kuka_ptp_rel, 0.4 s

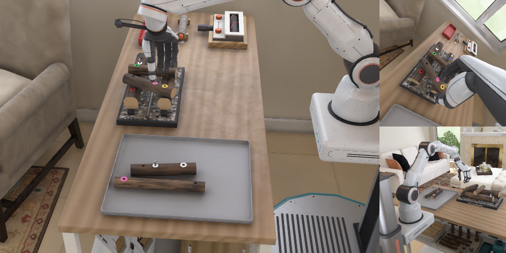R joints -3 39 68 -56 91 73, 740 -60 206, -1 15 -99, 1 -99 -15, 47, tips 21 32 176, 30 101 178, 5 100 178, -18 101 173, -39 103 155. Torso joints 527. Base. Camera 515 1390 1072, 5 -80 -60, -100 -8 2

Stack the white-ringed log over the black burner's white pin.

PTP_REL {A1 -10.40, A2 -1.67, A3 3.45, A4 -3.95, A5 3.72, A6 6.88}
GRIP(46.7)
